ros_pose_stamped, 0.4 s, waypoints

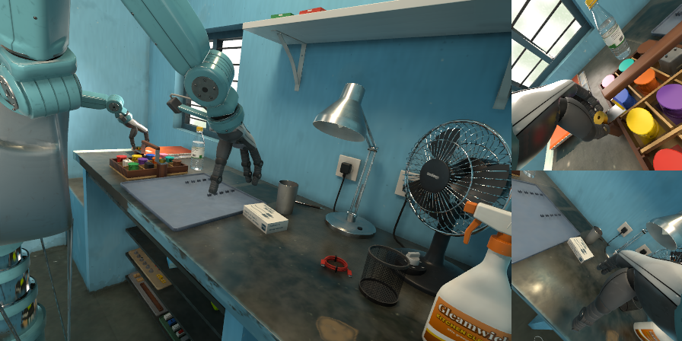R 302 -500 206, 0 0 -100, 100 0 0, 96, tips 15 -12 123, 21 106 124, 4 106 125. L 578 351 87, 1 1 -100, -100 8 -1, 25, tips 15 -25 124, 22 -67 125, 4 -64 125. Base. Camera -102 -837 376, 79 56 -25, 60 -79 13
right_pose: {position: {x: 0.3019, y: -0.5003, z: 0.2057}, orientation: {x: -0.707, y: -0.707, z: 0.000, w: 0.000}}
right_gripper: {position: 0.0960}
right_thumb: {thumb_x: 0.0150, thumb_y: -0.0119, thumb_z: 0.1231}
right_index: {index_x: 0.0212, index_y: 0.1056, index_z: 0.1243}
right_middle: {middle_x: 0.0041, middle_y: 0.1062, middle_z: 0.1253}
left_pose: {position: {x: 0.5783, y: 0.3515, z: 0.0871}, orientation: {x: -0.679, y: 0.734, z: 0.002, w: 0.008}}
left_gripper: {position: 0.0253}
left_thumb: {thumb_x: 0.0145, thumb_y: -0.0250, thumb_z: 0.1243}
left_index: {index_x: 0.0215, index_y: -0.0667, index_z: 0.1254}
left_middle: {middle_x: 0.0038, middle_y: -0.0639, middle_z: 0.1253}
base: {forward: 0.0000, left: 0.0000, turn_left: 0.000}

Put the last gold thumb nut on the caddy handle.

right_pose: {position: {x: 0.3020, y: -0.5004, z: 0.2067}, orientation: {x: -0.707, y: -0.707, z: 0.000, w: 0.000}}
left_pose: {position: {x: 0.5795, y: 0.3499, z: 0.0871}, orientation: {x: -0.923, y: 0.385, z: 0.001, w: 0.000}}
left_gripper: {position: 0.0250}
left_thumb: {thumb_x: 0.0145, thumb_y: -0.0259, thumb_z: 0.1243}
left_index: {index_x: 0.0215, index_y: -0.0669, index_z: 0.1254}
left_middle: {middle_x: 0.0038, middle_y: -0.0634, middle_z: 0.1251}
base: {forward: 0.0001, left: -0.0001, turn_left: 0.000}
